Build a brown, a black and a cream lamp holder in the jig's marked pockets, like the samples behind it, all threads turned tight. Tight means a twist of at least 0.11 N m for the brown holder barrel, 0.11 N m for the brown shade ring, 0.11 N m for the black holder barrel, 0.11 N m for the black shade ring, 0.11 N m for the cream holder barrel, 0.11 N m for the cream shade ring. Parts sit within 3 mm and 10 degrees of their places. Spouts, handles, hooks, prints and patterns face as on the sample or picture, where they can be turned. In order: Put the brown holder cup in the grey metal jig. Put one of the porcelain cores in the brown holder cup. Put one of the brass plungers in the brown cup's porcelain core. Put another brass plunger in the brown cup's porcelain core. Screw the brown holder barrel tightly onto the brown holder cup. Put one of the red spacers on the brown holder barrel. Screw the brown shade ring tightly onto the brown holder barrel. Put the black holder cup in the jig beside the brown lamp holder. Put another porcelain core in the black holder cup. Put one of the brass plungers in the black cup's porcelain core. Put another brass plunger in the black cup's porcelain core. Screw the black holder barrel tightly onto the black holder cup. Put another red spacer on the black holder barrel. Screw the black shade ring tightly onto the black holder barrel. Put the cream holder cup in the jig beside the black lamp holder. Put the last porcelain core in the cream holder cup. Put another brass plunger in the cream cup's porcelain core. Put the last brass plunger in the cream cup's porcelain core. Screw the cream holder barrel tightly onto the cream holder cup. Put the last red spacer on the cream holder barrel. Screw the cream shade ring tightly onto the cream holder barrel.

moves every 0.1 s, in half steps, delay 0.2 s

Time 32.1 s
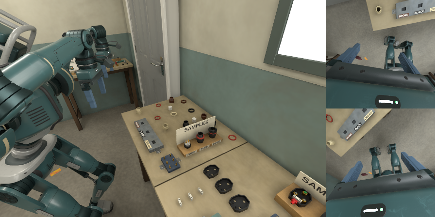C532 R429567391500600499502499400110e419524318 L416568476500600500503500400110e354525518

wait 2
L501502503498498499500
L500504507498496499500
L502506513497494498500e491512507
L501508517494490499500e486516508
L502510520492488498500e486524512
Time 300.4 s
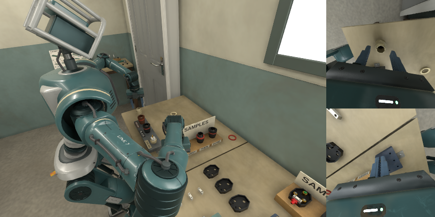C532 R500638368499600500400499491004e491564296 L445635487500600500599500512056e389562534

R457444561500486500500
R453448563500486500500e550472564
R452448565500484500500
R452452565499484502500
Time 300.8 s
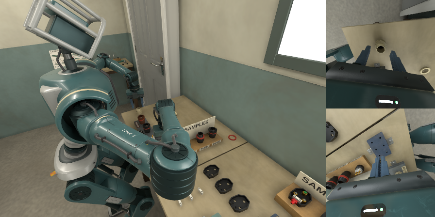C532 R492626379500600500402500481004e497561303 L445635487500600500599500512056e389562534

R450454568499484502500
R453472568500484500500
R455504564502486501500e529490592
R464534549502488501500
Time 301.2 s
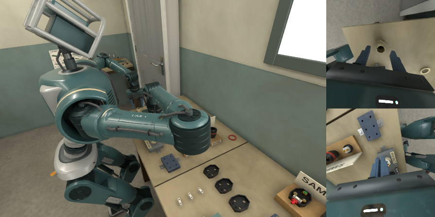C532 R482616394500600499405500469004e508555322 L445635487500600500599500512056e389562534

R481552528502488501500
R491554511502490501500
R498544503500494500500
R499528502500496500500
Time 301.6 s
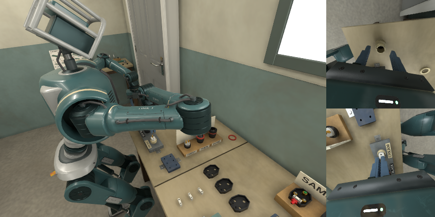C532 R475624403499600499408499460004e513556339 L445635487500600500599500512056e389562534

R500512500
hold
hold
hold
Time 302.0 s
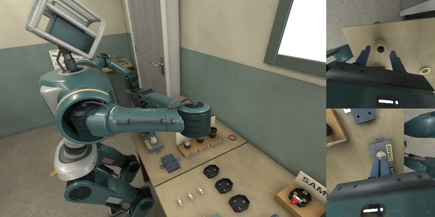C532 R475629403500600499409499458004e514560340 L445635487500600500599500512056e389562534

R500500500
R501504498
R501508498
R501510498
R500510500
R500510500
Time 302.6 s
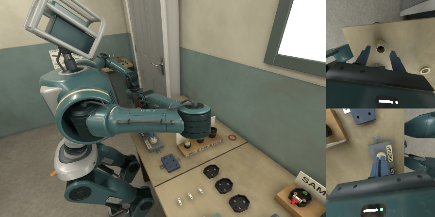C532 R475630403499600499409499458004e514561340 L445635487500600500599500512056e389562534

R500510500
R500508500
R500508500
R500510500
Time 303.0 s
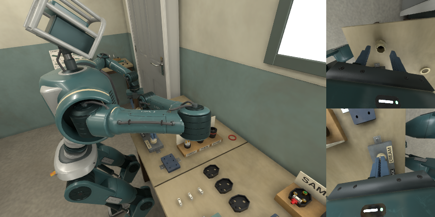C532 R475632402499600499409499458004e514562340 L445635487500600500599500512056e389562534

R500508500
hold
hold
R500500500
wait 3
R500500500500500500514
hold
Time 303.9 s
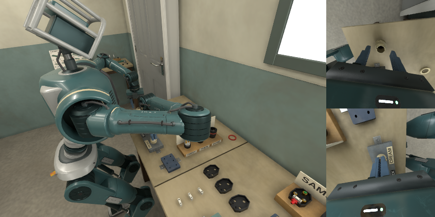C532 R475633403500600499409499458004e514563340 L445635487500600500599500512056e389562534

hold
hold
R500492500500500500538 L500506500
R500474500500498500500 L503524499
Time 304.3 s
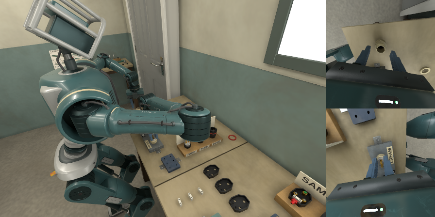C532 R475633403499600499409499458018e514563340 L445635487500600500599500512056e389562534

R504450500498492499500 L503538499
R513426501498482499500 L500542500
R528416500497474498500 L500536500
R550420502497472498500 L500526500
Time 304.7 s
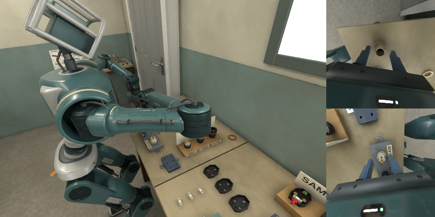C532 R476625403500600499411499454049e514560339 L445641487500600500599500512056e390564534

R574436504497470498500 L500516500500500500475
R592460505497470498500
R601482506497470498500e495494481 L500502500
R605492506498470496500e497498489
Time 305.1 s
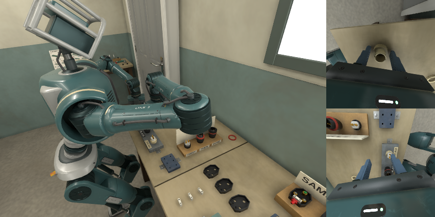C532 R489609403502600497424499436056e512551334 L445646487500600500599500512049e392566534

R606494505498470496500e499502497
R608496506498470496500e501502505
R607496507499470495500
R607494507499470495500
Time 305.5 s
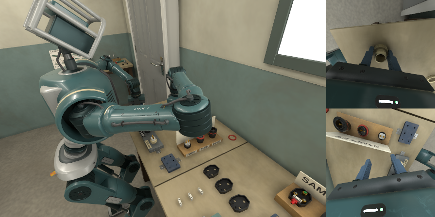C532 R512607405504600496440499420056e511551332 L445646487500600500599500512039e392566534

R607494507498470496500 L500492500
R605496506499470495500 L501474498502498501500
R605496506499470495500 L503452495500494500500
R607494507499470495500 L506430485500490500500
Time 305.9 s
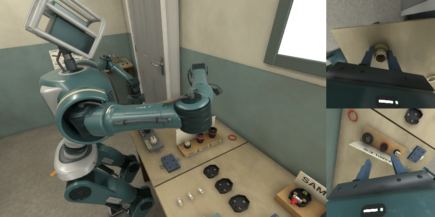C532 R536606406507600496459499409056e512552335 L445644487500600500599500512039e391566534

R606498509499470495500 L510422471500488500500
R606508509499468495500 L519428448500488500500e553466497
R599524510501468494500 L526446429500488500500e586468488
R581554508501470494500 L533470417500486500500e608478478
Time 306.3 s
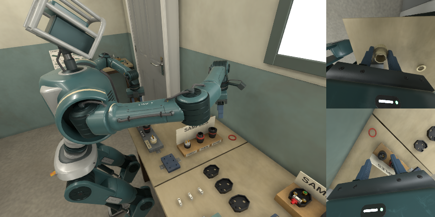C532 R560605407510599497481499402056e514553344 L447629482501600500598499520039e393562534

R560582508499470495500 L535488409499486502500e620488466
R543596507499470495500 L534496406499488502500e620492455
R525600505501470494500 L534498406498488499500
R513594505501474494500 L535496405498486499500
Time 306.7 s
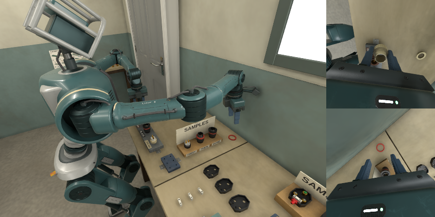C532 R576618409513599500504499400056e514559356 L455623463500600500595500530039e416556529

R507578504500478496500 L534498406498486499500
R503562502501484498500 L534498406500486500500
R502542501501490498500 L536498407500488500500
L535498405498488499500e569498418
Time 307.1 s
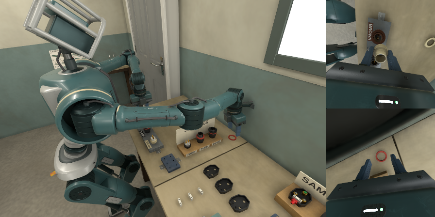C532 R579637409516599503522499403056e514569359 L462622441500600499592501540039e439556515

R499504502 L534498406499486497500e561496413
L535500409499486497500e552498412
R500500500 L533506417498488499500e540510424
L527514430498490499500e531514432
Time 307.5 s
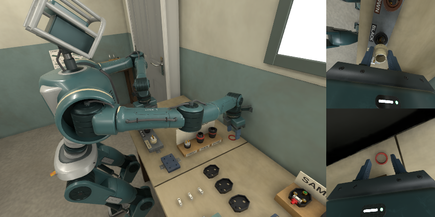C532 R579641410516599504525500403056e514572360 L470622420500600499587500549039e455556496

L519522448500492500500
L510526471
L504520489498498499500
L502510497
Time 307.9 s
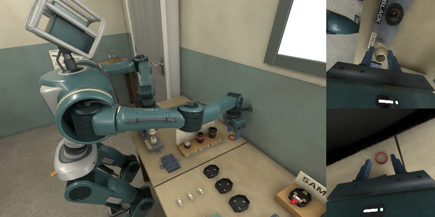C532 R579641409516599504525500403056e514572360 L475626406499600499584501555039e463558481

hold
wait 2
L497502501
L497506501
L499510502
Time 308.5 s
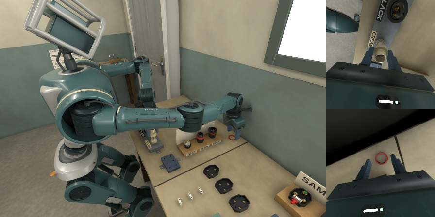C532 R579641409516599504525500403056e514572360 L476628406500600498583501555039e463560479

L500512500
L500512500
L500510500
L500510500
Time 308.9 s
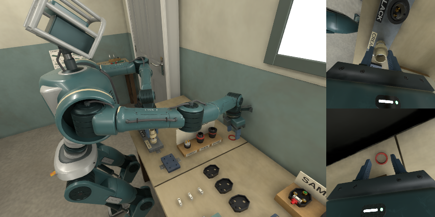C532 R579641409516599504525500403056e514572360 L475630406500600499583501555039e463561479

L500510500
L500510500
L500512500
L500512500
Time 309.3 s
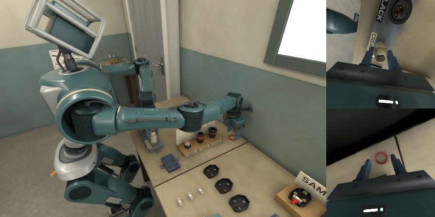C532 R579641409516599504525500403056e514572360 L475632406500600498583501555039e463562479

L500510500
L500510500
L500510500
L500508500
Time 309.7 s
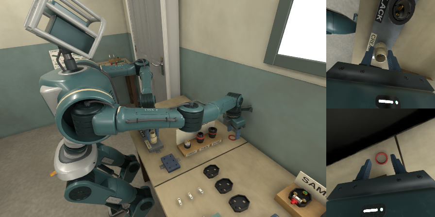C532 R579641409516599504525500403056e514572360 L475635406500600499583501555039e463564479

hold
hold
L500504500500542500500
L500506500500582500500
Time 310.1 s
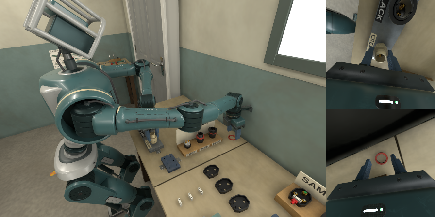C532 R579641409516599504525500403056e514572360 L475635406500600499583501555039e463564479

L500506500500596500500
L500506500500598500500
L500506500500598500500
L500506500501598498500
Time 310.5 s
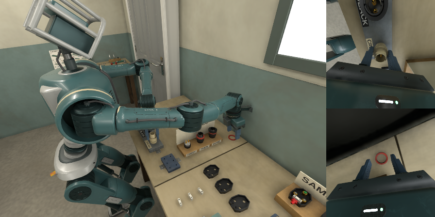C532 R579641409516599504525500403056e514572360 L475636406500600499600500501039e463564478

L500506500501598498500
L500506500500598500500
L502506501500598500500
L500506500500600500500
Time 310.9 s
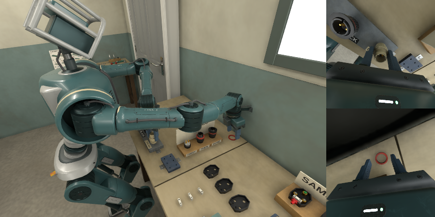C532 R579641409516599504525500403056e514572360 L475636406501600499574499433039e464562478

L500506500500598500500
L500506500500598500500
L500506500498598499500
L500506500498598499500
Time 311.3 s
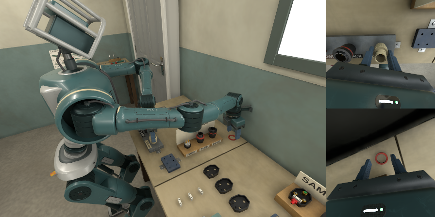C532 R579641409516599504525500403056e514572360 L475636406500600499510499400039e464562478

L500506500500600500500
L500506500500598500500
L500506500500598500500e500492500
L500506500500590500500
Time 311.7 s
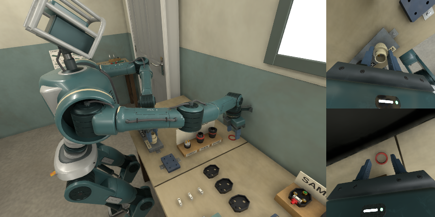C532 R579641409516599504525500403056e514572360 L475636406500600498440499420039e464561478

L500506500500558500500
hold
hold
L500506500500502500500
